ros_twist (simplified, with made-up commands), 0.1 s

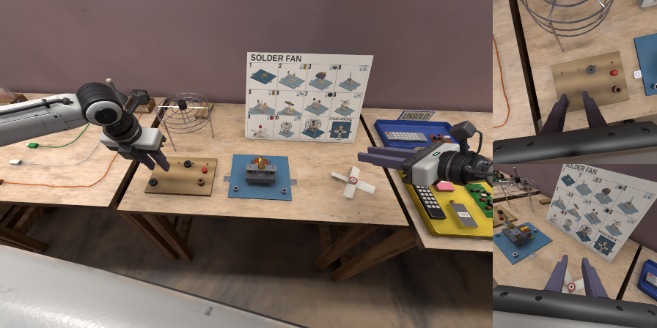R 587 -227 138, 58 58 -57, 71 -70 0, 32. L 448 359 86, 21 2 -98, 11 -99 0, 35. Base. Head 13 51. Camera 144 18 561, 61 14 -78, 23 -97 0

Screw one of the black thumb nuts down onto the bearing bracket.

right_twist: {linear: {x: 0.000, y: 0.000, z: 0.000}, angular: {x: 0.00, y: 0.00, z: 0.00}}
right_gripper: {position: 0.032}
left_twist: {linear: {x: -0.055, y: 0.065, z: -0.034}, angular: {x: -0.08, y: 0.49, z: 0.42}}
left_gripper: {position: 0.035}
cmd_vel: {linear: {x: 0.000, y: 0.000}, angular: {z: 0.00}}
head: {pan: 0.00, tilt: 0.00}
